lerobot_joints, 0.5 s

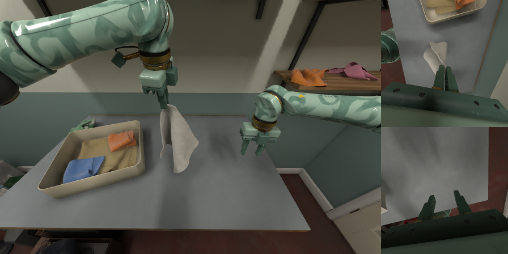R joints 107 47 -106 102 -110 98 29, 468 -232 167, -10 3 -99, -10 -99 -2, 45. L joints 116 22 -84 91 140 -124 12, 503 81 359, 20 2 -98, 97 -18 19, 5. Torso joints 331. Base. Head 0 40. Camera 154 0 557, 77 0 -64, 0 -100 0
{"right_j1.pos": 107.1, "right_j2.pos": 46.9, "right_j3.pos": -106.2, "right_j4.pos": 102.3, "right_j5.pos": -109.7, "right_j6.pos": 98.2, "right_j7.pos": 28.8, "right_grip.pos": 41, "left_j1.pos": 116.3, "left_j2.pos": 22.5, "left_j3.pos": -84.1, "left_j4.pos": 91.2, "left_j5.pos": 140.0, "left_j6.pos": -123.6, "left_j7.pos": 12.4, "left_grip.pos": 5, "t1.pos": 331.3, "forward.pos": 0.0, "left.pos": 0.0, "turn_left.pos": 0.0, "pan.pos": 0.1, "tilt.pos": 40.0}

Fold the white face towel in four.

{"right_j1.pos": 103.3, "right_j2.pos": 42.1, "right_j3.pos": -103.1, "right_j4.pos": 91.9, "right_j5.pos": -102.6, "right_j6.pos": 102.0, "right_j7.pos": 37.9, "right_grip.pos": 41, "left_j1.pos": 114.5, "left_j2.pos": 22.7, "left_j3.pos": -81.5, "left_j4.pos": 91.4, "left_j5.pos": 140.3, "left_j6.pos": -125.7, "left_j7.pos": 3.6, "left_grip.pos": 6, "t1.pos": 331.3, "forward.pos": -0.1, "left.pos": -0.1, "turn_left.pos": 0.0, "pan.pos": 0.1, "tilt.pos": 40.0}
